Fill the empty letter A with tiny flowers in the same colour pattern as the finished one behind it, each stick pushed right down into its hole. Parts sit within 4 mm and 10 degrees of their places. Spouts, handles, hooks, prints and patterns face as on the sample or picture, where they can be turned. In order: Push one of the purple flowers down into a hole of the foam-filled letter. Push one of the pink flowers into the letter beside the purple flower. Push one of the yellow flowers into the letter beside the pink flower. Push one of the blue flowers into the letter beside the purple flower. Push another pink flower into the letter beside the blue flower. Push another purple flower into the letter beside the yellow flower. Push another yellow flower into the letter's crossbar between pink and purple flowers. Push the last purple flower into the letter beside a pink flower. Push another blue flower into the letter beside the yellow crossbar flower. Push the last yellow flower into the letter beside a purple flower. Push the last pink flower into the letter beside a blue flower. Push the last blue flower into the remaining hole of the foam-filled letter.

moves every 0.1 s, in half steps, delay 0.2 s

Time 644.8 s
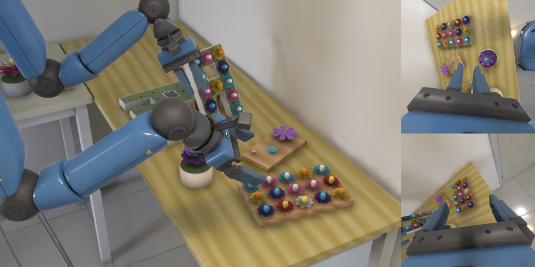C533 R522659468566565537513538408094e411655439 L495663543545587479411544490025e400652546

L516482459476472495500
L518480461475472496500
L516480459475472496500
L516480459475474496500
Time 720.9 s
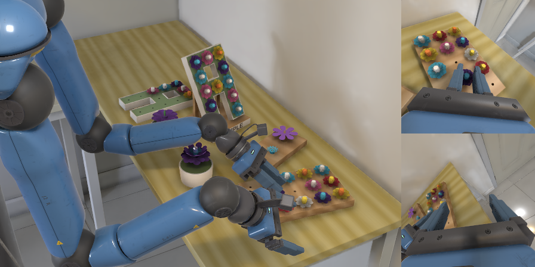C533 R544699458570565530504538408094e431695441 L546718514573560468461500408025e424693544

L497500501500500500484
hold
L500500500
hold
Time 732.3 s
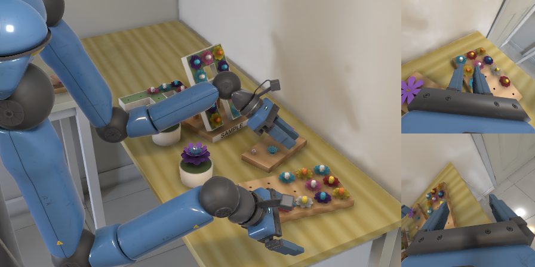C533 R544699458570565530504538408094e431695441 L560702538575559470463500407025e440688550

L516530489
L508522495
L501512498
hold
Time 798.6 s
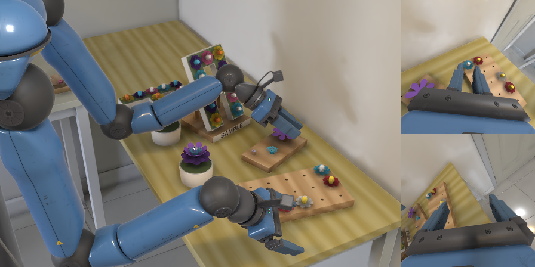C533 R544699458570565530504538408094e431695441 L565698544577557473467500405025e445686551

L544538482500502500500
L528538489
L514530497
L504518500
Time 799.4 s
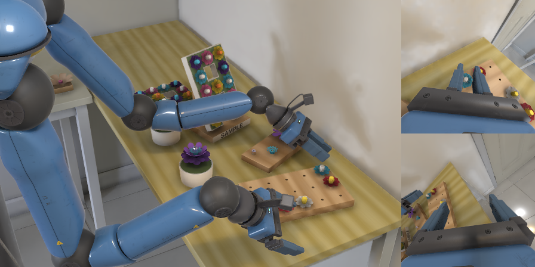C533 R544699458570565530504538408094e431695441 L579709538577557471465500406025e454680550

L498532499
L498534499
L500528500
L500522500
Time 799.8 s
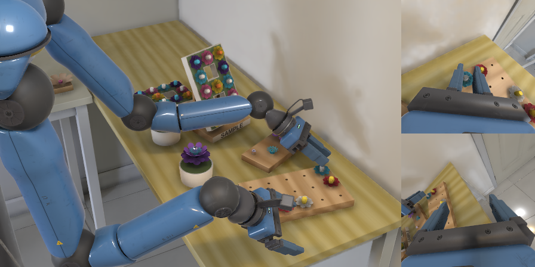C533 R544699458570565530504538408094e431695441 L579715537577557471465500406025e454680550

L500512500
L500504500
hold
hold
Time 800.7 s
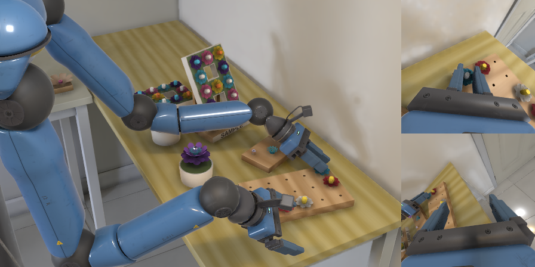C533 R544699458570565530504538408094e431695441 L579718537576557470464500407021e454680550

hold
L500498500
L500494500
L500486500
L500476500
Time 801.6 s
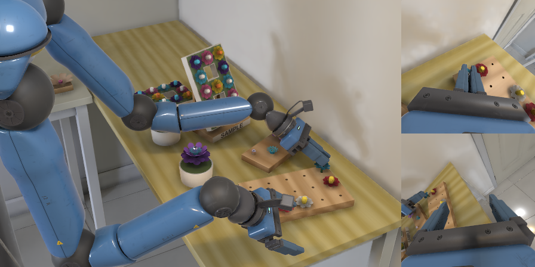C533 R544699458570565530504538408094e431695441 L579711538576557470464500407009e454681550

L436444531500496500500
L419452539501496498500
L410462543500496500500
L406472545500496500500
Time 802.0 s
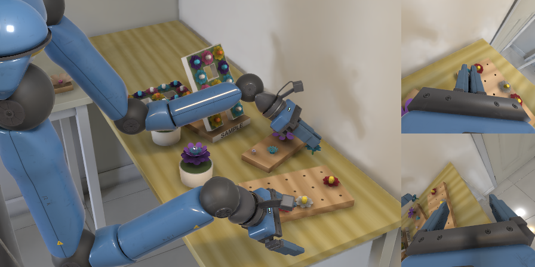C533 R544699458570565530504538408094e431695441 L568698543577557473467500406008e444687552

L406476545500494500500
L404480544
L403480543500496500500
L403482543500494500500
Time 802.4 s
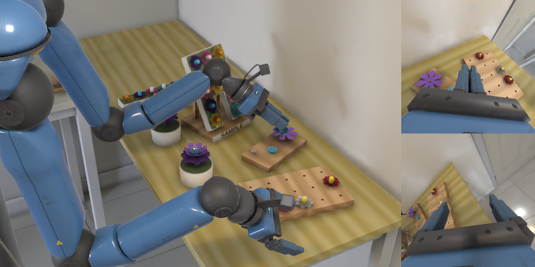C533 R544699458570565530504538408094e431695441 L547692553578557476471500404008e428692553

L403482546500494500500
L404484549500494500500
L404484549
L406484550499496502500
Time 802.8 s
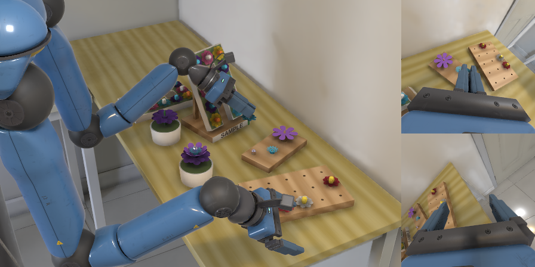C533 R544699458570565530504538408094e431695441 L525688563580557480475500403008e412695551

L408484554499494502500
L409484556500494500500
L411484560500494500500
L412486563500494500500
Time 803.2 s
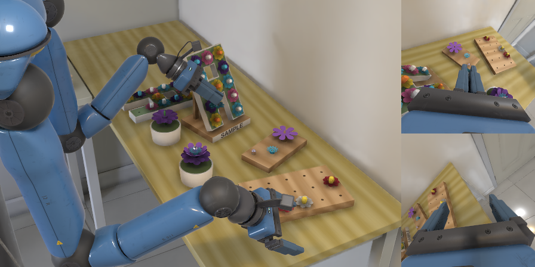C533 R544699458570565530504538408094e431695441 L504684575580557482479500402008e402696546

L415488565500494500500
L417494569500494500500
L416500570500494500500
L418510572500494500500
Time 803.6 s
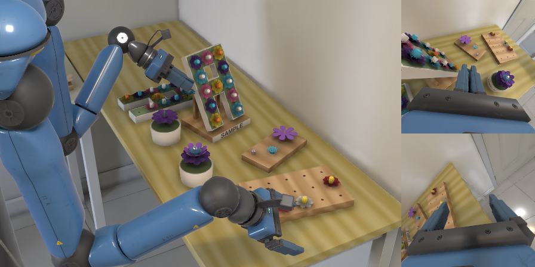C533 R544699458570565530504538408094e431695441 L484681589581557486483500401008e401696544

L422522572502494501500
L427538568501494503500
L433552562499494502500
L444558552500494500500
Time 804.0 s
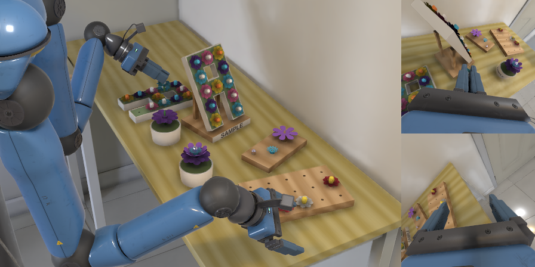C533 R544699458570565530504538408094e431695441 L466684604582557490488500401008e403696546

L458558542500494500500
L469550530
L477540521502496501500
L487528513
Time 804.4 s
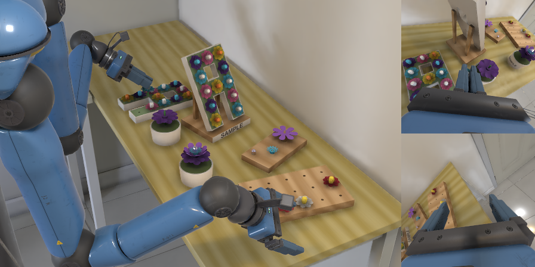C533 R544699458570565530504538408094e431695441 L455696614582557493492500400008e404696546

L493518507
hold
hold
L500500500
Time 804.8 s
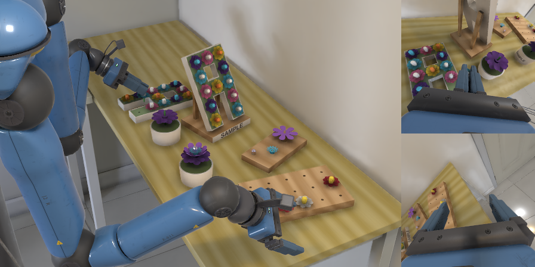C533 R544699458570565530504538408094e431695441 L452702617582557495493500400008e404696545

hold
L496500502
L485504512
L475512525
L475522525
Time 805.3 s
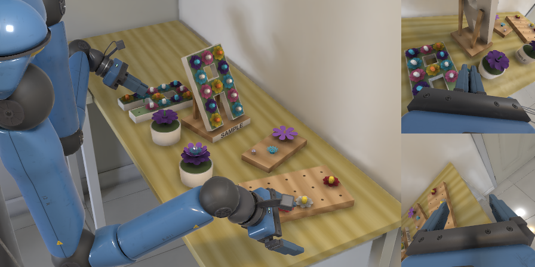C533 R544699458570565530504538408094e431695441 L452702617582557495493500400008e404696546

L482532517
L490538508
L496540502
L500534500
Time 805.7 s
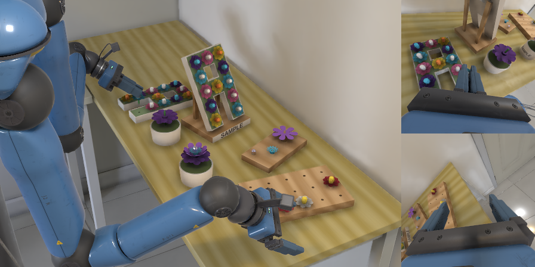C533 R544699459570565530504538408094e431695441 L447708622582557495493500400008e404696548

L501526498
L500526500
L500526500
L500524500
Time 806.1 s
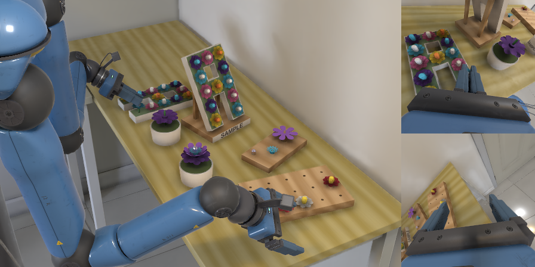C533 R544699458570565530504538408094e431695441 L447715622582557495493500400008e404696547

L500520500
L498518499
L500518500
L502510501498500503500
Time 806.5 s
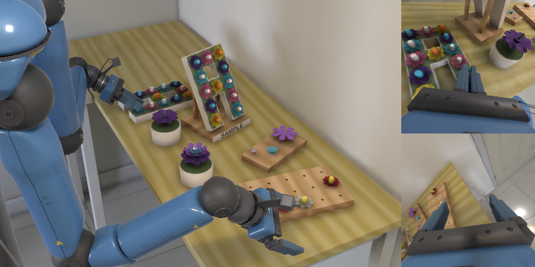C533 R544699458570565530504538408094e431695441 L447718622582556495493501400009e404696546

L503500499
L503498499
hold
hold
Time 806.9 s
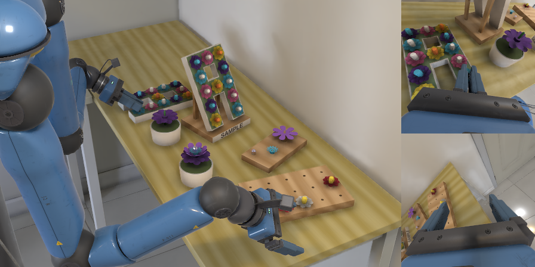C533 R544699458570565530504538408094e431695441 L447719622582557495493500400010e404696546

hold
L500500500500500500500
hold
hold
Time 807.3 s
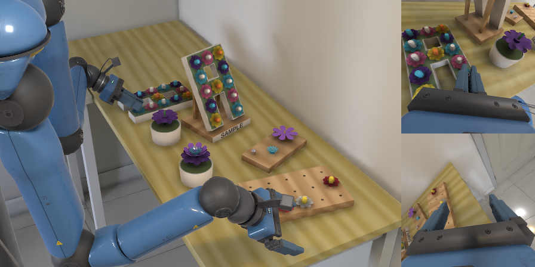C533 R544699458570565530504538408094e431695441 L447718622582557495494501400009e404696546

hold
L500500500
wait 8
L500500500500500500517
hold
hold
hold
hold
hold
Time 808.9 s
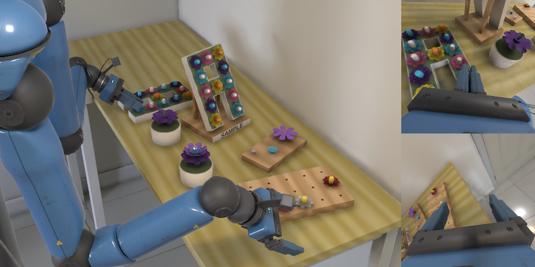C533 R544699458570565530504538408094e431695441 L447718622582557495493501400022e404696546

L500496500
L500486500499500502500
L501470498
L501450498
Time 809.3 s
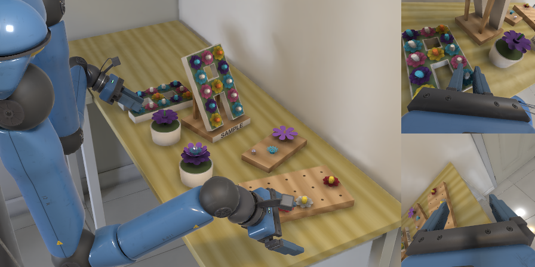C533 R544699458570565530504538408094e431695441 L447717622582557495493500400025e404696546

L504432498
L512418496
L521414489
L535414482
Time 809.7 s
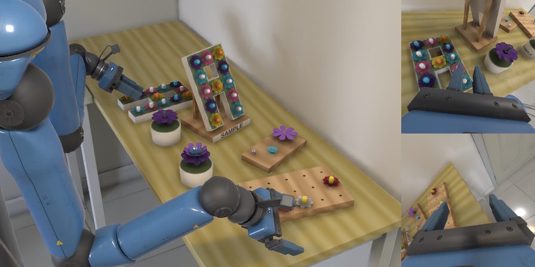C533 R544699458570565530504538408094e431695441 L448702622582558495494500400025e403696549

L541420479498498499500
L539430479
L530440481501502498500
L522450488
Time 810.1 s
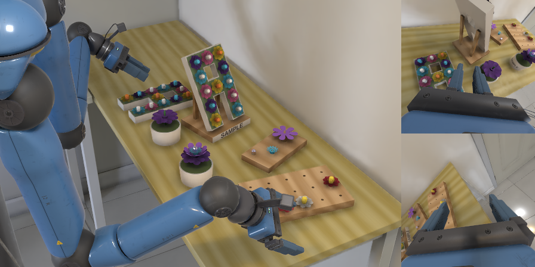C533 R544699458570565530504538408094e431695441 L457683617582558495495500400025e404696554

L514462492
L508476495
L504488498
L501494498
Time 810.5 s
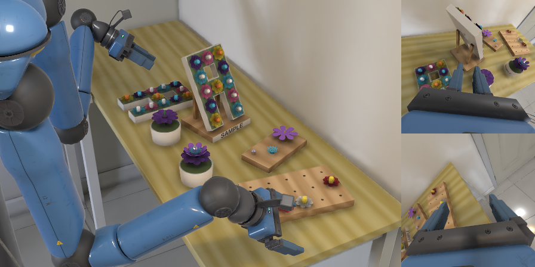C533 R544699458570565530504538408094e431695441 L460676615582557495494500400025e405695558

hold
hold
hold
hold
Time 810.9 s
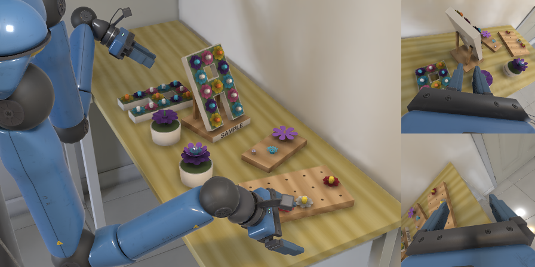C533 R544699458570565530504538408094e431695441 L460676615582557495494500400025e405695559

hold
hold
hold
L500500500
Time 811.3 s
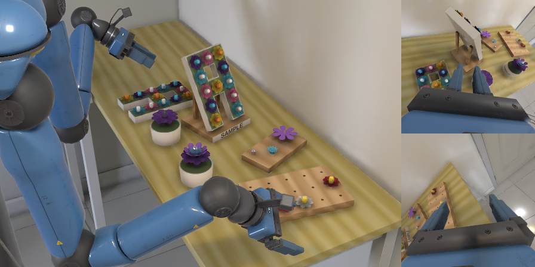C533 R544699458570565530504538408094e431695441 L460676615582557495494500400025e405695559

hold
hold
hold
hold
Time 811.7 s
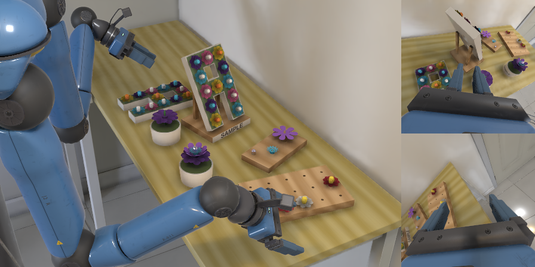C533 R544699458570565530504538408094e431695441 L460676615582557495494500400025e405695559

done
